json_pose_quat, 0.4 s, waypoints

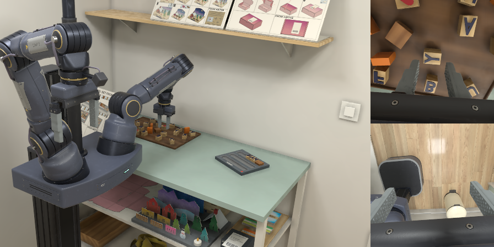R 387 -401 501, 0 0 -100, 0 -100 0, 110. L -50 677 65, 0 0 -100, 100 8 0, 38. Base. Camera 1079 -1089 892, -46 81 -36, 86 51 5
{"right": {"position": [0.387, -0.401, 0.501], "rotation": [0.000, -1.000, 0.000, 0.001], "gripper": 0.110}, "left": {"position": [-0.050, 0.677, 0.065], "rotation": [0.001, 0.677, 0.736, 0.000], "gripper": 0.038}, "base": [0.000, 0.000, 0.000]}

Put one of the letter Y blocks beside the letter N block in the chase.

{"left": {"position": [-0.051, 0.677, 0.036], "rotation": [0.000, 0.678, 0.735, 0.000]}}
